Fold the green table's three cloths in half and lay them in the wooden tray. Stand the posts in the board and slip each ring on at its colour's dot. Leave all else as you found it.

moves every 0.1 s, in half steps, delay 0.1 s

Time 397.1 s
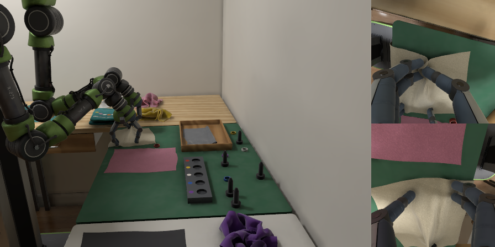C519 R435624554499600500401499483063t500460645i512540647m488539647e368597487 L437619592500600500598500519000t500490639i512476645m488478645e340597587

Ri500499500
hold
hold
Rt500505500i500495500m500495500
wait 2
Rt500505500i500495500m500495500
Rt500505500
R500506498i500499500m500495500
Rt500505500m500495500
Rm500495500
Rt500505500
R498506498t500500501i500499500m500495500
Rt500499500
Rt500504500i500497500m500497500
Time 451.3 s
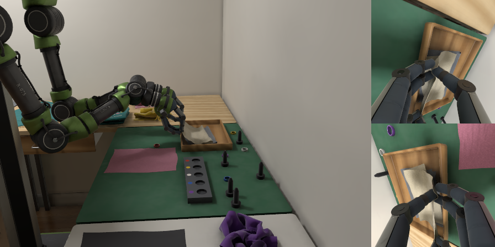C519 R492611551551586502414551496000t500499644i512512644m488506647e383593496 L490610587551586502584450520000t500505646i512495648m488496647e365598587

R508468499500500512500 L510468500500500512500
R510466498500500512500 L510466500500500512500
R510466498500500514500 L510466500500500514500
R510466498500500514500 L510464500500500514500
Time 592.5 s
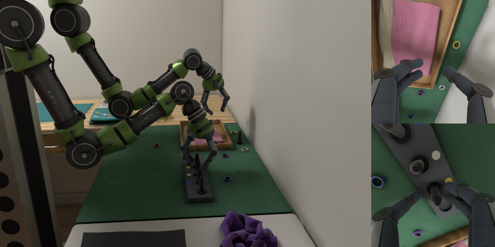C519 R507617490493600501407493535041t500471645i512529646m488528646e420594468 L529596567512599500597488520035t500527645i512475646m488475646e431588566

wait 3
R498496498 L500498498500496500500
R498492498 L500500498500492500500
R498484500 L503500493498486500500
R498476500 L505500491498478500500
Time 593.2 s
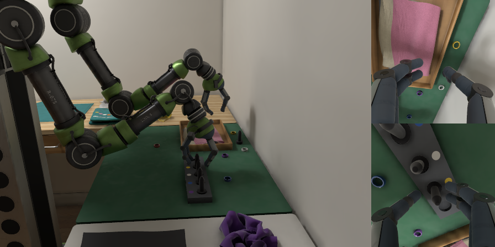C519 R507617490493600501407493535042t500470645i512529647m488529646e420594468 L529596567512599501597488523035t500527645i512475646m488475646e432588566

R498470500 L506500489498472502500
R500466500 L508502489498466502500
R498464500 L508502487496464503500
R498462498 L510502486496462503500
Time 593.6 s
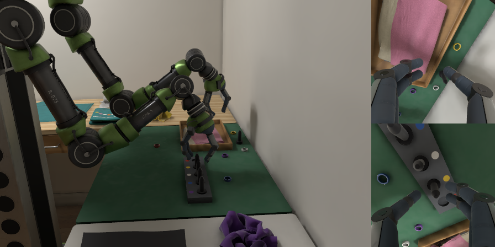C519 R507611490493600501407493535042t500470645i512529647m488529646e422593468 L531597565510599501591490540035t500527645i512475646m488475646e434586564

R499462496 L510502486496462503500
R503464491 L512502486498462500500
R509470480 L514504484498462500500
R516476469500500498500 L518506483498464500500
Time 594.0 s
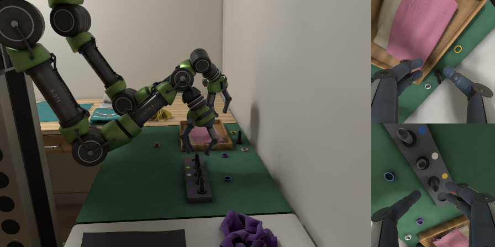C519 R508606489493600501407493535042t500470645i512529647m488529646e424592469 L533597563509600501582492557035t500527645i512475646m488475646e437585562

R525484454 L521508481496466501500
R533490440499500496500 L525508478496468501500
R538494431499500496500 L525512478498470500500
R540496427499500496500 L527512478498470500500
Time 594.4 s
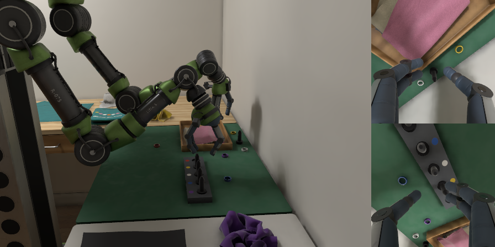C519 R512604482494600501406494535042t500470645i512529647m488529646e427592468 L536599560509600501569493572035t500527645i512475646m488475646e441582560

R541496427499500496500 L527512478498470500500
R541496427499500496500 L527510480498468500500
R541494427497500494500 L527512480496468501500
R540496427 L527512478496470501500
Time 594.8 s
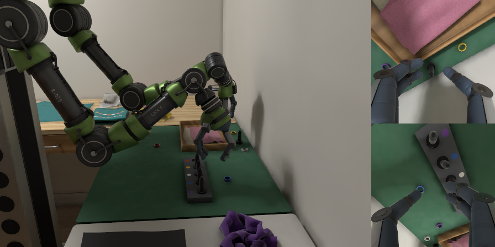C519 R519603470496600501406496535042t500470645i512529647m488529646e430590464 L541601556508600501556495583035t500527645i512475646m488475646e447578557

R540496427 L527510478496470499500
R540496427499500496500 L527510478498470498500
R538496433499500494500 L525510480498472498500
R531496441 L522508483498476498500
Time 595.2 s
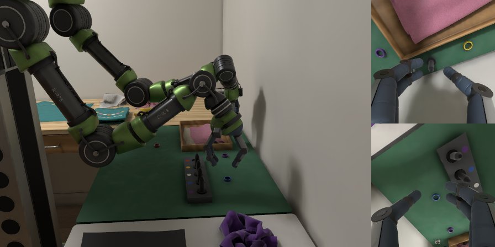C519 R526603458498600500406498535042t500470645i512529647m488529646e434589460 L546604552508600501541496591035t500527645i512475646m488475646e452572554

R524496456 L514508488498480500500
R516496469 L509504493498486500500
R507498483 L505502495
hold
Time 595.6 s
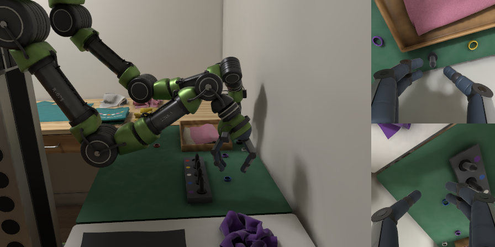C519 R531603450500600500406500535042t500470645i512529647m488529646e438587457 L549605550508600500530497595035t500527645i512475646m488475646e456568552

hold
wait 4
L497498505
hold
hold
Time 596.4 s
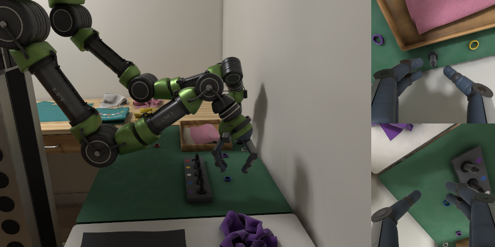C519 R531603450500600500406500535042t500470645i512529647m488529646e438587457 L549605550508600500530497595035t500527645i512475646m488475646e457567552

hold
hold
L500502500
L502504500
L504510499
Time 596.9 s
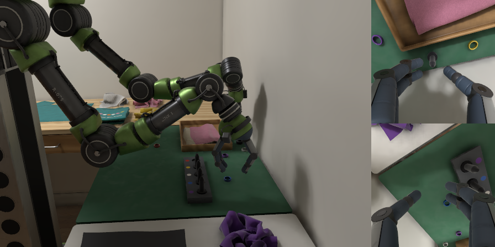C519 R531603450500600500406500535042t500470645i512529647m488529646e438587457 L549605550508600500530497595035t500527645i512475646m488475646e457568552

L506516501
L508524501
L508528501
L508530501
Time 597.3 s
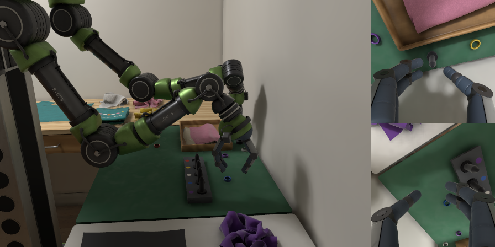C519 R531603450500600500406500535042t500470645i512529647m488529646e438587457 L550608550508600500530497595035t500527645i512475646m488475646e457567552

L506532501
L502532502
L500534500
L498532500
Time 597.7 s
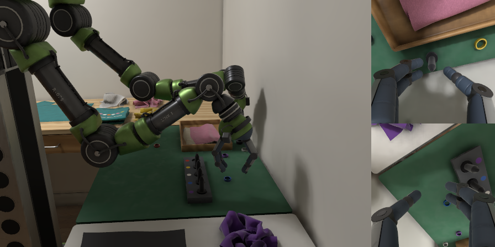C519 R531603450500600500406500535042t500470645i512529647m488529646e438587457 L552613550508600500530497595035t500527645i512475646m488475646e458566552

L498528500
L498520500
L498514502
hold
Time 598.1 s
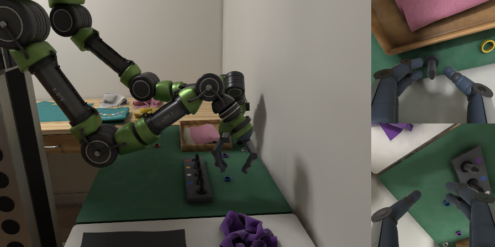C519 R531603450500600500406500535042t500470645i512529647m488529646e438587457 L552618550508600500530497595035t500527645i512475646m488475646e458566552

hold
hold
hold
Lt500495500i500505500m500504500
hold
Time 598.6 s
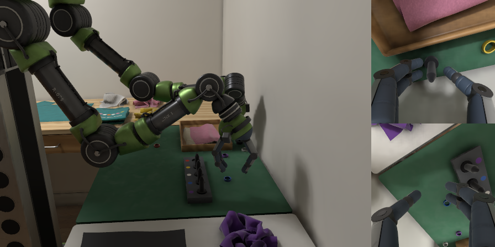C519 R531603450500600500406500535042t500470645i512529647m488529646e438587457 L552619550508600500530497595035t500527645i512475646m488475646e458566553

Lm500504500
Lt500495500i500505500m500504500
Li500505500m500504500
Lt500496500i500505500m500504500
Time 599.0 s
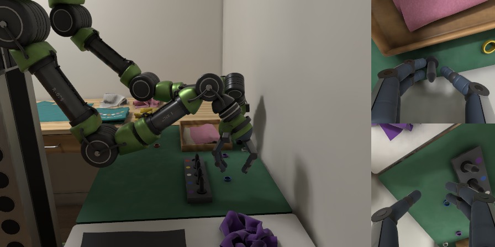C519 R531603450500600500406500535042t500470645i512529647m488529646e438587457 L552619550508600500530497595024t500521645i512481646m488480646e458566553

Lt500495500i500505500m500504500
Li500505500m500504500
Lt500495500i500505500m500504500
Lt500495500i500505500m500504500
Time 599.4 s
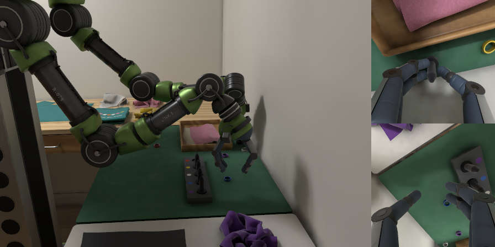C519 R531603450500600500406500535042t500470645i512529647m488529646e438587457 L552619550508600500530497595013t500515645i512486647m488484646e458566553

Lt500495500i500505500m500504500
Lt500495500i500505500m500504500
Lt500501500i500500499m500501500
Lt500497498i500503498m500501499
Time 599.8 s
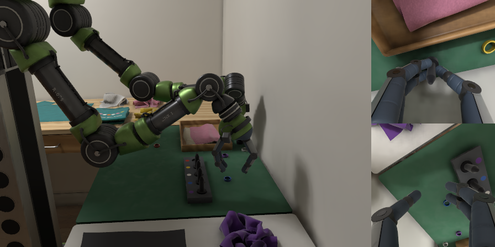C519 R531603450500600500406500535042t500470645i512529647m488529646e438587457 L552619550508600500530497595006t500512646i512490647m488487647e458566553

Lt500493496i500505497m500504498
Lt500490496i500507498m500505498
Lt500492497m500506498
Lt500496499i500504499m500504499
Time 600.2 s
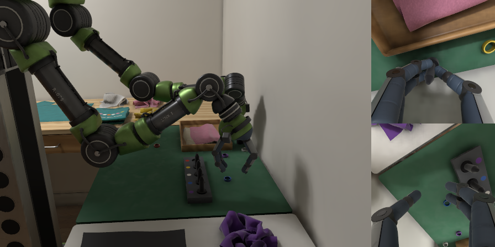C519 R531603450500600500406500535042t500470645i512529647m488529646e438587457 L552619550508600500530497595004t500510644i512491646m488487646e458566553

hold
hold
L496496501i500503499
L496492501
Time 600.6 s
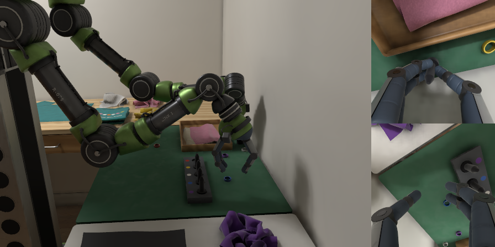C519 R531603450500600500406500535042t500470645i512529647m488529646e438587457 L552619550508600500530497595004t500510645i512491646m488487646e458566553

L496484501
L496478501
L496470501
L494468501
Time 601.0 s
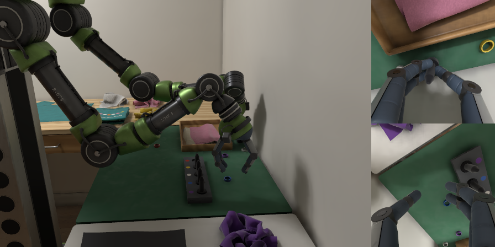C519 R531603450500600500406500535042t500470645i512529647m488529646e438587457 L552616550508600500530497595004t500510645i512491646m488487646e457567553

L494464501m500505498
L494464499
L491464495500502500500
L486468490500504500500
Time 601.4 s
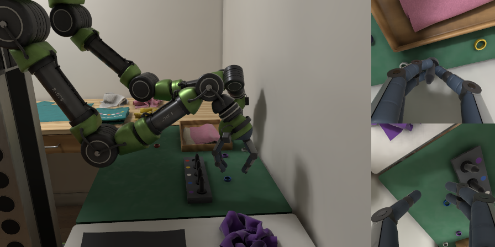C519 R531603450500600500406500535042t500470645i512529647m488529646e438587457 L551611550508600500530497595004t500510645i512491646m488487646e457567552

L477474479500506500500
L467480471500510500500
L457484460500514500500
L453488455500516500500
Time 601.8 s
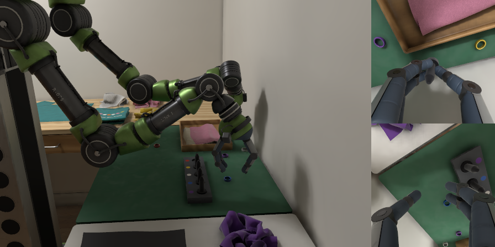C519 R531603450500600500406500535042t500470645i512529647m488529646e438587457 L548608547508600500534497594004t500510645i512491646m488487646e455569551

L450490451500520500500
L450494449500524500500
L450496451500528502500
L450498453498532502500
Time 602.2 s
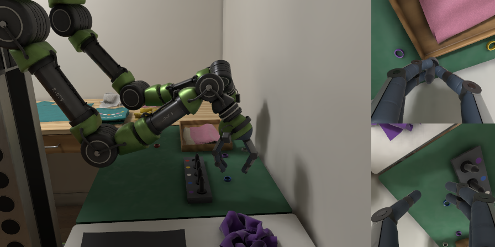C519 R531603450500600500406500535042t500470645i512529647m488529646e438587457 L540606539508600499545497589004t500510645i512491646m488487646e449574549

L453500455498536502500
L453502455498538502500
L453502455498540502500
L453502455499540504500
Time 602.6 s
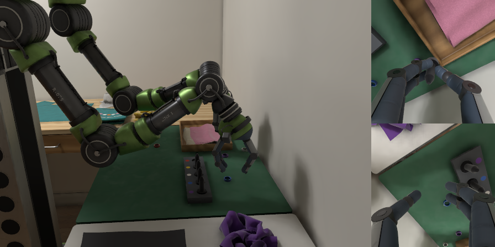C519 R531603450500600500406500535042t500470645i512529647m488529646e438587457 L531606530506600497564498577004t500510645i512491646m488487646e441580548

L453504455499540504500
L453502455499540504500
L453504455500542502500
L453502457500542502500
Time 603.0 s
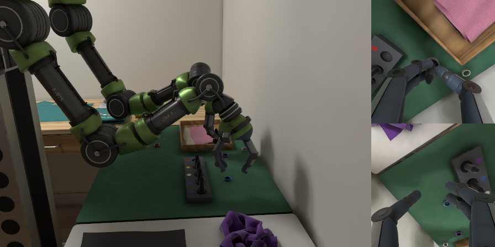C519 R531603450500600500406500535042t500470645i512529647m488529646e438587457 L525607523504600496578500563004t500510645i512491646m488487646e436583547

L453504455500540502500
L453502455499540504500
L453502455499540504500
L455502456499540504500
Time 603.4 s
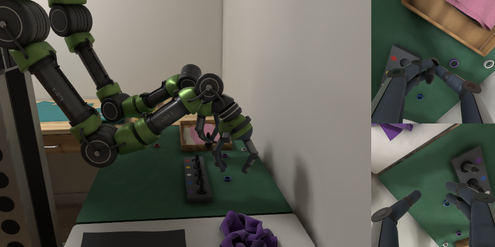C519 R531603450500600500406500535042t500470645i512529647m488529646e438587457 L516608515501600495591501540004t500510645i512491646m488487646e429586547

L457504458500536502500
L462504461500530502500
L467506469500522502500
L472508474498516502500
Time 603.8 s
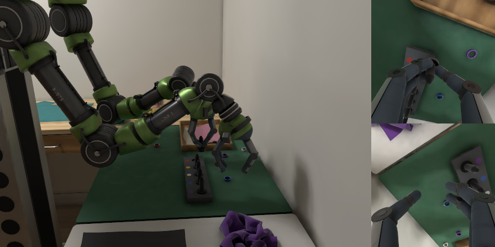C519 R531603450500600500406500535042t500470645i512529647m488529646e438587457 L511609509499600496597502524004t500510645i512491646m488487646e426588546

L479508481
L481510485
L484510486
L486508488
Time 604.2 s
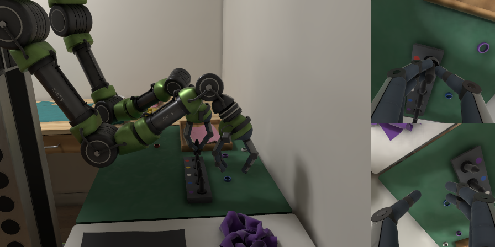C519 R531603450500600500406500535042t500470645i512529647m488529646e438587457 L507611505498600495598503519004t500510645i512491646m488487646e424589546

L489506492
hold
L496502499
hold
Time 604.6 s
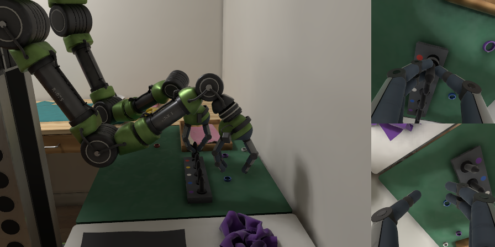C519 R531603450500600500406500535042t500470645i512529647m488529646e438587457 L506611504497600495598503519004t500510645i512491646m488487646e423589546

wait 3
L498500502
L498504502496500501500
L500506502496500503500
L501506504494500503500m500506498
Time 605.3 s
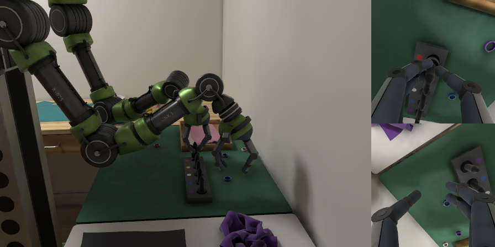C519 R531603450500600500406500535042t500470645i512529647m488529646e438587457 L506612503497600495598504519004t500510645i512491646m488487646e423589546

L500506502
L500508502
L498508502498500500500
L498510502
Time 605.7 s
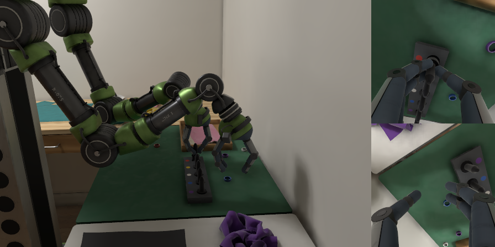C519 R531603450500600500406500535042t500470645i512529647m488529646e438587457 L506613504496600493598505519004t500511645i512491646m488488646e423589547

L498510502
L498510502
L498508500
L498510500
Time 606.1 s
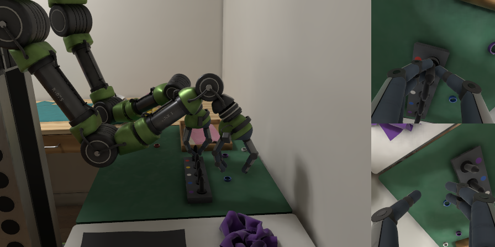C519 R531603450500600500406500535042t500470645i512529647m488529646e438587457 L506615504496600492598506519004t500511645i512491646m488488646e422589547

L498510500
hold
L498506502
hold
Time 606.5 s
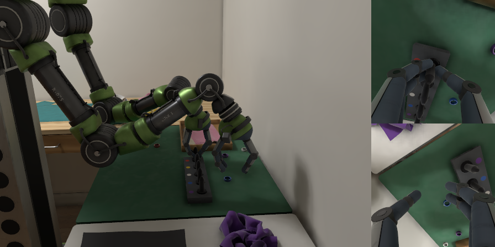C519 R531603450500600500406500535042t500470645i512529647m488529646e438587457 L506617504496600492598506519004t500511645i512491646m488488646e422590547

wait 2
Rt500501500i500499500 Lt500498500i500502500m500503499
Rt500504499i500496499m500497500 Lt500499500i500500501m500501500
Rt500501500i500499500m500499500 Lt500502500i500498500m500498500
Rt500504500i500497500m500497500 Lt500503500i500497500m500497500
Rt500501500i500499500 Lt500504500i500495500m500496500
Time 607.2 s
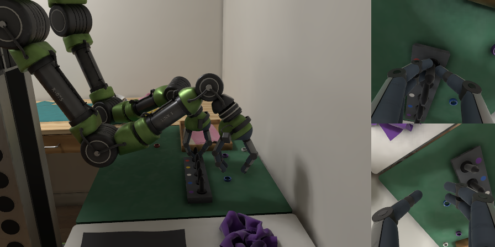C519 R531603450500600500406500535038t500472645i512527647m488528646e438587457 L506617504496600492598506519008t500513645i512490647m488486646e422590548

Rt500502500i500498500 Lt500508500i500489500m500492500
Rt500499500i500499500 L498498500t500513500i500486500m500488500
Lm500491500
Lm500495500
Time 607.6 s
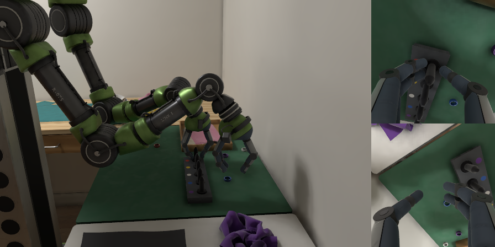C519 R531603450500600500406500535035t500474645i512525646m488526646e438587457 L506617504496600492598506519027t500522645i512479647m488477646e422590548

hold
Ri500501500
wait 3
L498496500
L498492502
L498486502
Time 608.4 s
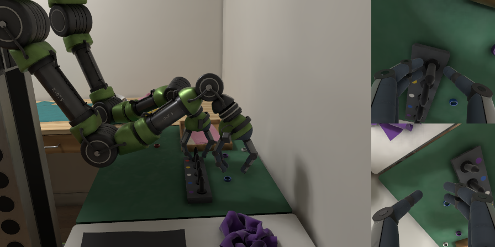C519 R531603450500600500406500535036t500473645i512526646m488526646e438587457 L506617504496600492598506519035t500527645i512475647m488474646e422590547

L498480502
L498472500
L498464500
L498460500
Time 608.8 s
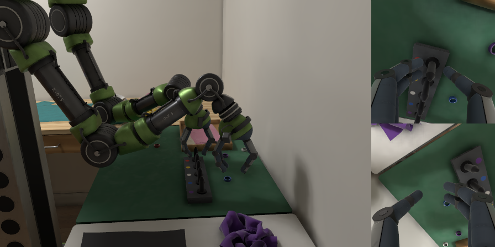C519 R531603450500600500406500535036t500473645i512526646m488526646e438587457 L506615504496600492598506519035t500527645i512475647m488474646e423589547

L498458500
R499498504 L495460505
R499498506 L489464510
R498500510 L481470521502500500500
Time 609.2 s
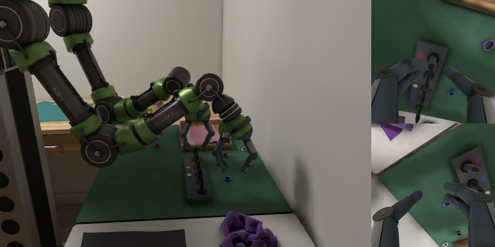C519 R531603450500600500406500535036t500473645i512526646m488526646e438587457 L506608504496600492598506519035t500527645i512475647m488474646e424588546

R498502516 L469478535
R497504523 L455488549502500502500
R498504529500500502500 L444496559504500501500
R497506533 L437502566
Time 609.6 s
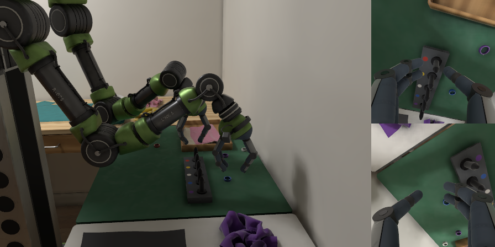C519 R531603452500600500406500535036t500473645i512526646m488526646e438587458 L501604509496600493598505519035t500527645i512475647m488474646e420591549

R499506535 L436504568504500499500
R499506535500500502500 L434506571504500499500
R499506535 L434506571504500501500
R499506535502500502500 L434506571504500501500
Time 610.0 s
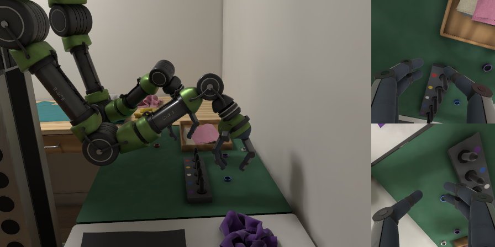C519 R531605458498600500406498535036t500473645i512526646m488526646e438587460 L491605521496600495598505519035t500527645i512475647m488474646e410595556

R499506535502500502500 L436504570504500501500
R499506533 L436506570
R497508533500500502500 L436506568504500501500
R497510533500500502500 L441510564504500499500
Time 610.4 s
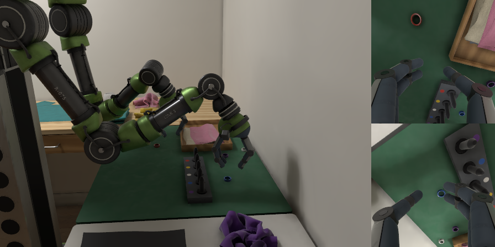C519 R531606463497600501406497535036t500473645i512526646m488526646e438587462 L482606531496600497598505519035t500527645i512475647m488474646e402597561

R497516533 L448514554504500499500
R499522531500500502500 L458522545
R498528527 L467528535
R498534525 L474534528
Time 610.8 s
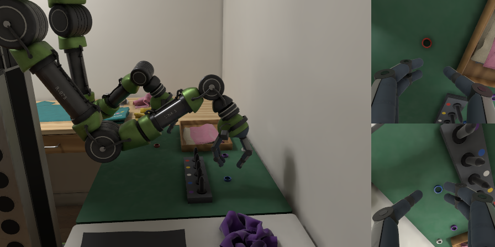C519 R531609468496600501406496535036t500473645i512526646m488526646e438587464 L472609541496600498598504519035t500527645i512475647m488474646e389598568

R498536525 L477536524
R498536525 L481536519
R497532523 L482534517
R497526519 L486528514
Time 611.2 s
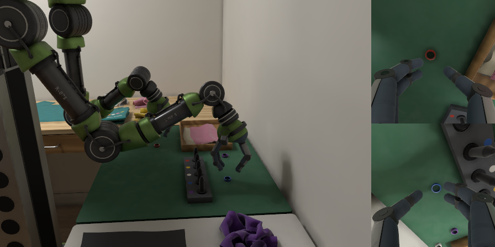C519 R531614472496600501406496535036t500473645i512526646m488526646e437587465 L469614545496600499598504519035t500527645i512475647m488474646e384598570

R496520515 L490520512
R497512509 L493512507
hold
L496502501
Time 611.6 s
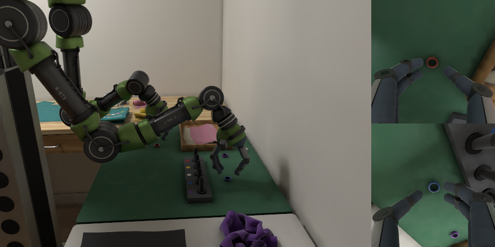C519 R530618475496600501406496535036t500473645i512526646m488526646e435588465 L468618547496600499598504519035t500527645i512475647m488474646e379598572

hold
hold
hold
R498500500 L498500500
R498502500 L498502500
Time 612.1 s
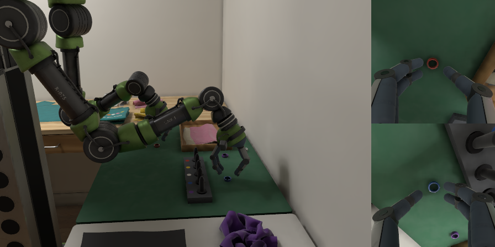C519 R531618475496600501406496535036t500473645i512526646m488526646e435588465 L467618547496600499598504519035t500527645i512475647m488474646e379597572

R498506500 L498506500
R498508500 L498510498
R498512498 L500512498
R498514498 L500514498
